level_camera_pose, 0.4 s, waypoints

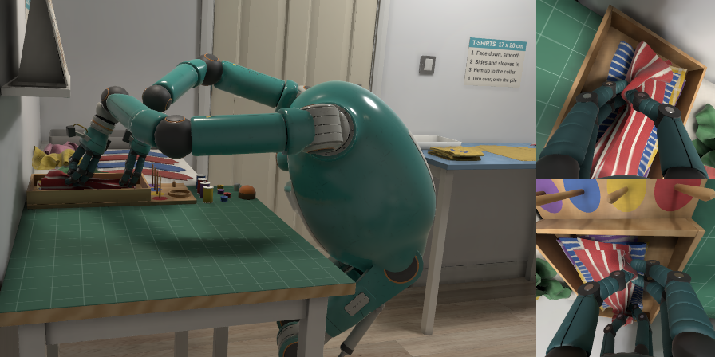R -358 358 1480, -34 94 4, 32 16 -93, 0, tips 0 3 142, 12 15 145, -12 14 146. L -485 354 1433, -44 89 -12, -62 -21 75, 0, tips 0 8 146, 12 -4 148, -12 -5 147. Base. Camera 412, 1 22 98, 100 -6 0
R410589620466594504532516407000t500500500i500500500m500500500 L379588608456589488438479575000t500500500i500500500m500500500 B500500500

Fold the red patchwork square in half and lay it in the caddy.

R411589620463592513531525408000t500518489i500488495m500482492 L379588608451587491434470569000t500474484i500523487m500520489
